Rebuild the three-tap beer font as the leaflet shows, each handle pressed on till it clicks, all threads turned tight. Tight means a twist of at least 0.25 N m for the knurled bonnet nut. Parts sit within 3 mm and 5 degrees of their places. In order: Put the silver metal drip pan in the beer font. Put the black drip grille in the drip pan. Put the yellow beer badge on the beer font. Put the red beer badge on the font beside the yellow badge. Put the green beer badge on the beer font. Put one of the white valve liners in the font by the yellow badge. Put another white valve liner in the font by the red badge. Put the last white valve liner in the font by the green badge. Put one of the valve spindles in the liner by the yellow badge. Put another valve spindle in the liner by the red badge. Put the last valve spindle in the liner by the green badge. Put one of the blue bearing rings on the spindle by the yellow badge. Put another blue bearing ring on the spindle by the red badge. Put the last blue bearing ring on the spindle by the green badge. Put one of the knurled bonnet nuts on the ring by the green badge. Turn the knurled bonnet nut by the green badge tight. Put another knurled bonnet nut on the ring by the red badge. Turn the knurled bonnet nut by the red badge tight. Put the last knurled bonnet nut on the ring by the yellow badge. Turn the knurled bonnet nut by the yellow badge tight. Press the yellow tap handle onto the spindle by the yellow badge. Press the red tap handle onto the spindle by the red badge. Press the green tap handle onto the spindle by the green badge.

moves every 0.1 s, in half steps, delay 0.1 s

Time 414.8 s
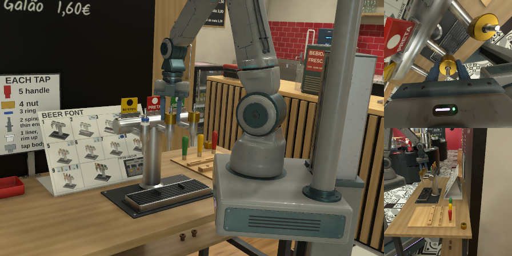C514 R489577575500600500597500476040e528460523

R501500504500622498500
R501500504500622498500
R501500504500620498500
R501500504500620498500
R500500502500622498500
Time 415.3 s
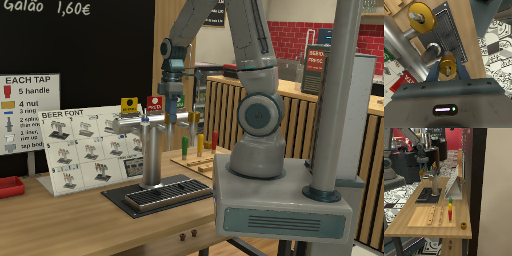C514 R488577575499600500521500402040e526460521

R500500502500622498500
R502500501500604498511
R502500501500522498500
R500500500498432499500
R500500500498388500500
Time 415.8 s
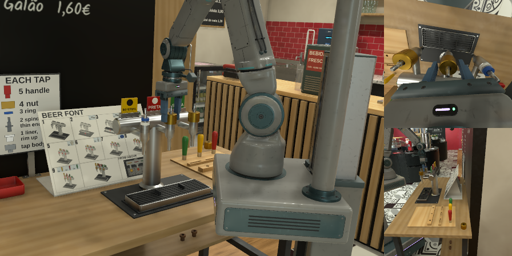C514 R489577576500600500442500418051e524461519

R500500500500378502500
R500500500500378502500
R500500500500378500500
R500500500500380500500
R500500500500380500500
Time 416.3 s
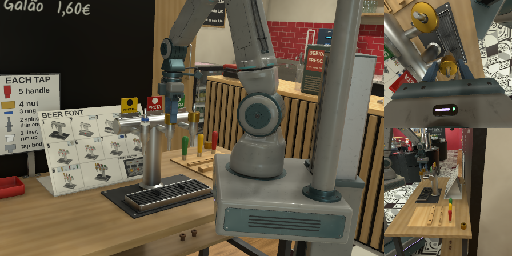C514 R489577576500600500546500411051e527460522

R500500500498380500500
R500500500498380500500
R500500500500378500500
R500500500500378500500
R500500500500380500500
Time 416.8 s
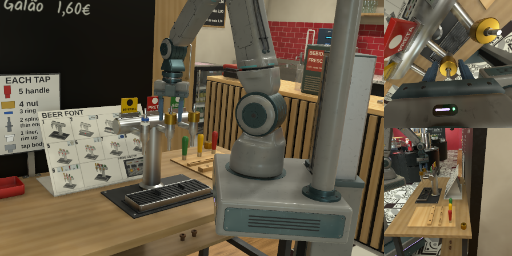C514 R489577576500600500600500503051e529460524

R500500500500380500500
R502498500498380500500
R500500500498380500500
R500500500500380502500
R500500500500378502500
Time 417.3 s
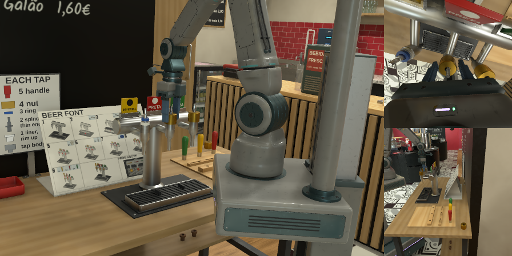C514 R489577576501600500541500591051e530460525

R500500500500378500500
R500500500500380500500
R500500500500380500500
R500500500500380500500
R500500500500378500500
